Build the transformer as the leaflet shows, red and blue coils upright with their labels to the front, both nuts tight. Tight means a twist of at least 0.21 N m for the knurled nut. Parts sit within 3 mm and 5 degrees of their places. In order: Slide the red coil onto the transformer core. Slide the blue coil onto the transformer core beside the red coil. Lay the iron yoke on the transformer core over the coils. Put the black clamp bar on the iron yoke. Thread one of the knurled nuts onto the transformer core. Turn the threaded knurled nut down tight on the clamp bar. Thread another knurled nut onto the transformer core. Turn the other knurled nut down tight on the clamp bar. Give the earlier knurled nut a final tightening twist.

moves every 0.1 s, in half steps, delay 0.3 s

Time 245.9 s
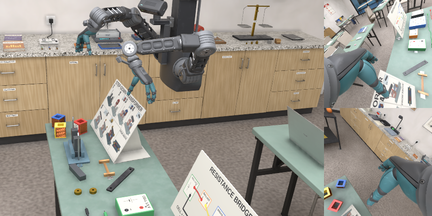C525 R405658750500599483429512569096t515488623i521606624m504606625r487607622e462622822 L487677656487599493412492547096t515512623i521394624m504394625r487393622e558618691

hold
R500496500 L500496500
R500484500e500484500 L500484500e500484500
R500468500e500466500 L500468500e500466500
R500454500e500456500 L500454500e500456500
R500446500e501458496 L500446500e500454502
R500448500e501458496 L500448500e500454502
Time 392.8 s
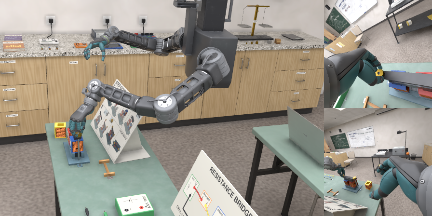C525 R418672773510569429411475463069t515505624i521588626m504589625r488589622e512673853 L419718636498600496558504581020t516473624i525439626m507436625r490460563e517672616

L500500500500550500500t499465485i494519492m501515493r500499497e529484467
L500500500500552500500
L500500500500552500500t494466485i496522491r500499498
L500500502502544501500t490466485m501513494r500499498
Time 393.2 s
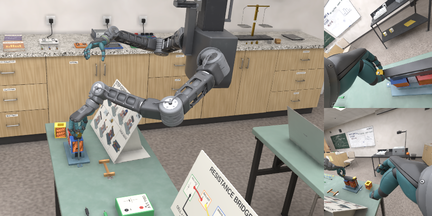C525 R417672773510569429411475463069t515505624i521588626m504589625r488589622e512673853 L419718636497600498581504558018t521471624i525439626m504438624r490460560e523671610

L501500504502526501500
Lt484466485m501511495r500499499
hold
Lt484466485
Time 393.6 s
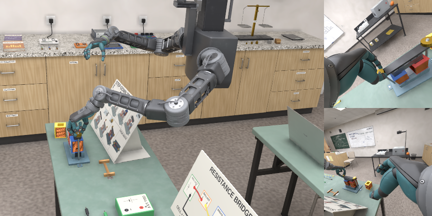C525 R418673773510569429411475463069t515505624i521588626m504589625r488589622e512673853 L419718635496600498596504527016t529470623i526438626m505441624r490458557e528668604

Lt492478492i495514495m501507496
Lt499496499i499502499m500501499
Lt501502500i500498500m500498500
Lt500504500i501497500m500496500
Lt498508500i500491499m500492500r500501502
Lt492510500i498490499m501488500r500501505
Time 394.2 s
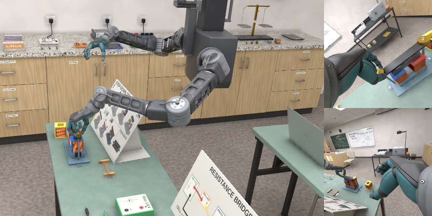C525 R418673773510569429411475463069t515505624i521588626m504589625r488589622e512673853 L420718635496600498597504524017t527470623i527436626m504440624r490457556e529668604

Lt491506501i497493499m502488501r500502506
L500500498t491502501i497498500m502495501r500502506
Lm501500501r500501505
Lt497499500
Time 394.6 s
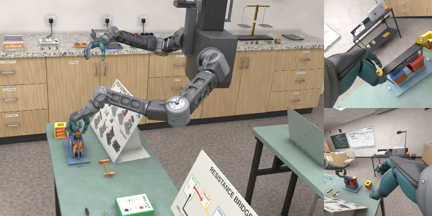C525 R418672773510569429411475463069t515505624i521588626m504589625r488589622e512673853 L419718636496600499597504523033t525478624i527429625m504432624r490458558e529668604

Lt498499500r500500502
hold
Lr500500501
L500500500500488498500
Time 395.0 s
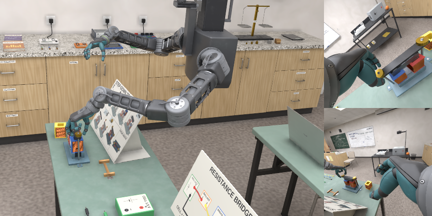C525 R418672773510569429411475463069t515505624i521588626m504589625r488589622e512673853 L419718636496600499597504523038t516480624i524427625m506427625r490460565e529668604

L500500500500458498500
L498500500498430500500
L498502500498418500500e455514545
L500500500498430500500
L500498498498460500500
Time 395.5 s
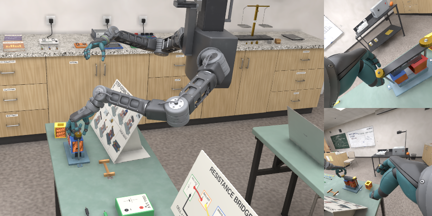C525 R418673773510569429411475463069t515505624i521588626m504589625r488589622e512673853 L419718635497600499594503535037t515479625i524427625m506427625r490460566e527669606

hold
hold
hold
hold
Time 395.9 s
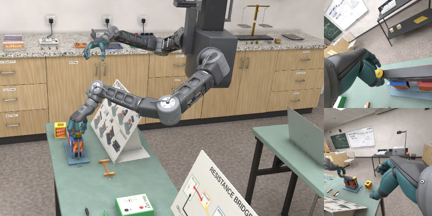C525 R417672773510569429411475463069t515505624i521588626m504589625r488589622e512673853 L419718635497600497568504573037t515479625i524427625m506427625r490460566e520671613

Lt500495500i500505500m500505500
hold
Lt500495500i500505500m500505500
Lt499500500i500505500m500505500
Li500505500m500505500
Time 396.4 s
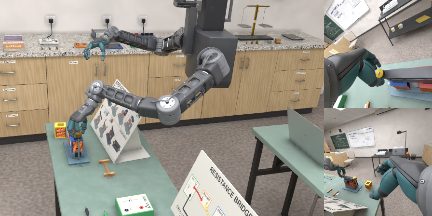C525 R418672773510569429411475463069t515505624i521588626m504589625r488589622e512673853 L419718635497600497568504574036t515478625i524428625m506428625r490460566e519671613

Li500505500m500505500
L500500500i500506500m500505500
Lt501495499i500502499m500501499
Lt502480495i498508497m500507496r500500498
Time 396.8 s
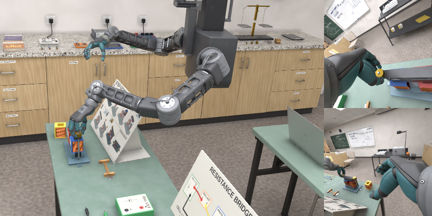C525 R418672773510569429411475463069t515505624i521588626m504589625r488589622e512673853 L419718635497600497568504573027t515476625i524434626m506435625r490460566e519671613

Lt503467488i497514494m500513493r500500497
L500500502500506500500t504462484i497518493m499517492
L499498502502526500500t505464485i497519493r500500497
L499498502502544500500m499518492r500500497
L500498500500550500500i497519493
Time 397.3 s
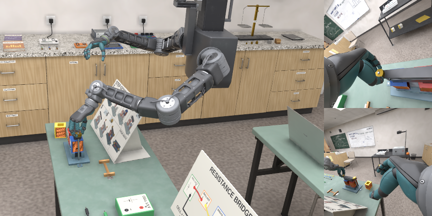C525 R418673773510569429411475463069t515505624i521588626m504589625r488589622e512673853 L419718635497600497568504573022t514474624i524437625m506437625r490460564e519671614

L499498502500550500500r500500497
L499498502500550500500t500465485i497520492e524484472
L499498504502552501500t497466485m501514493r500499497
L497498507502552501500
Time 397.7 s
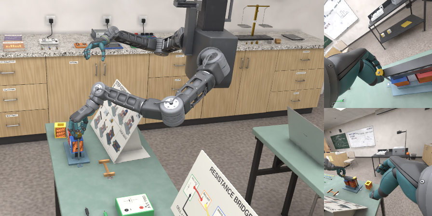C525 R418673773510569429411475463069t515505624i521588626m504589625r488589622e512673853 L420718635497600497584504554020t518472624i523436625m504439624r490460561e524670609

L497498507502544501500t492466486i499522492r500499498
L498498509502526500500t489467486i499523491r500499499
Lt486467486m501511494r500499499
Lt484468485r500499499
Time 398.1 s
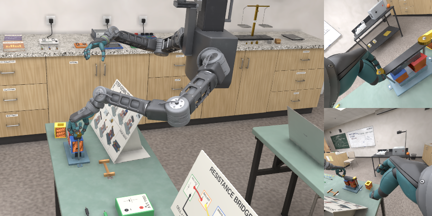C525 R418673773510569429411475463069t515505624i521588626m504589625r488589622e512673853 L420718635497600498598504521017t525471623i521435625m504442624r490459558e529668604

hold
Lt492479493i498514496m501507497
Lt498497499i500503499m501501499
Lt500502500i500498500m500498500r500500501
Lt499504500i500496500m500496500
Lt497508500i500493499m500489500r500501502
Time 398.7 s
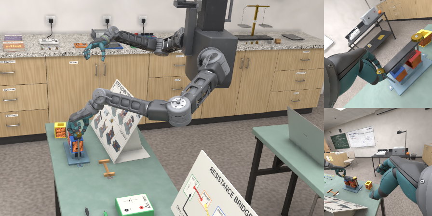C525 R418673773510569429411475463069t515505624i521588626m504589625r488589622e512673853 L420718634497600498599503511017t527470623i523435626m504442624r490458556e529667603

Lt492509501i500493500m501486501r500501505
L500502502500500500500t491506501i500496500m502487501r500502506
Lt492502501m502494501r500501506
Lt495499500m502500500r500501504
